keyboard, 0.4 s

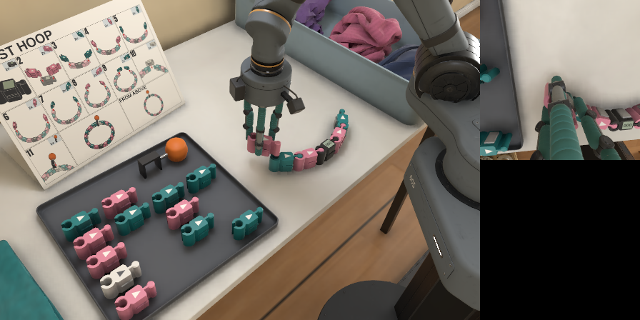R 67 693 713, 0 100 0, 12 0 99, 42. Base. Camera 766, 2 73 68, 100 -3 0

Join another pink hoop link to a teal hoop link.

> a1 f3 i1 x12
